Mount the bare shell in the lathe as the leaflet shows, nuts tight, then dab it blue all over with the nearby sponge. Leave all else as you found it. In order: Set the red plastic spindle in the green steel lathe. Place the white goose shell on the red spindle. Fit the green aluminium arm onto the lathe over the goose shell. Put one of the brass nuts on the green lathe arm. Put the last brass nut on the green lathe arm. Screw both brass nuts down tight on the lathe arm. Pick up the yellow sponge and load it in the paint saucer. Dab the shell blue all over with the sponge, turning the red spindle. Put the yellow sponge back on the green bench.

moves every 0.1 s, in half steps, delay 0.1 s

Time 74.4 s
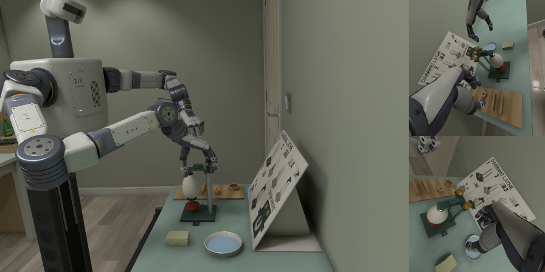C513 R490586474500600499583500556063t515508625i521587626m504584625r488585622l472588609e406549407 L483578542499600501437499577036t515478624i524428625m506428625r490460566l478461560e456520640

R461576456502432500500t500514499i500494500m500497499 L493502434500430498500
R460580454500430500500t500503500i500499500m500499500 L499500433498428500500e578532385
R462580454500428500500t500495500m500502500 L507502434500426500500
R463578459500430500500 L513502435502426500500
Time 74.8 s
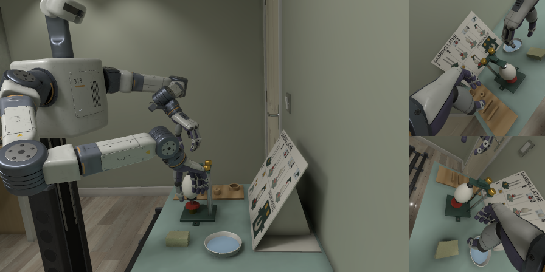C513 R482603464500600500546500589053t515515624i521584626m504583625r488585622l472588609e401551405 L481579528500600499407500536036t515478624i524428625m506428625r490460566l478461560e472528616

R466574465502436500500 L517502436500426500500
R477564477500458500500 L523502436500428500500e532514367
R489550488500482500500 L528504439502428500500e527480373
R496528497 L537502438502428500500e521458376
